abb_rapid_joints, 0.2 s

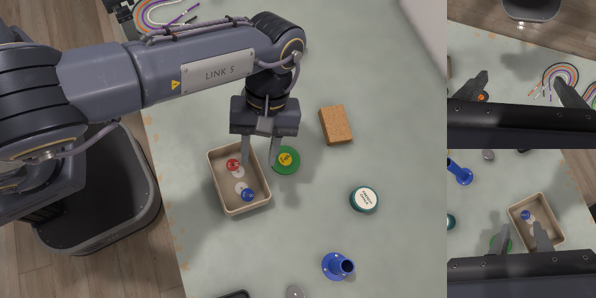R joints 10 33 5 77 -47 86 -52, 485 -399 150, -22 -39 -89, -87 50 0, 38. L joints -47 31 -1 87 -14 77 51, 373 -56 224, 0 0 -100, 0 100 0, 110. Torso joints 450. Camera 341 -543 738, 15 30 -94, 89 -45 0
T_ROB_R: MoveAbsJ [9.6,32.7,5.4,77.3,-46.8,85.7,-52.0], vmax, fine, tool0;
T_ROB_R: g_MoveTo 37.9;
T_ROB_L: MoveAbsJ [-47.1,31.0,-1.2,86.7,-13.5,77.4,50.7], vmax, fine, tool0;
T_ROB_L: g_MoveTo 110.0;
Set_torso [449.8];

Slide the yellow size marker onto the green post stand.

Stop;
